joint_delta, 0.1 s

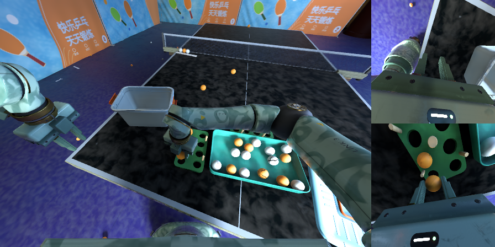R joints 83 11 -91 102 -143 109 83, 403 18 834, 0 -1 -100, -45 -90 0, 38. L joints 94 80 -79 129 131 -116 -15, 379 349 959, 0 0 -100, 97 -22 0, 30. Torso joints 269. Base. Head 0 50. Camera 172 1 1299, 64 0 -77, 0 -100 0

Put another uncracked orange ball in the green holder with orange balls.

R465496483478478467506498 L500501500500500501499500 B500500500
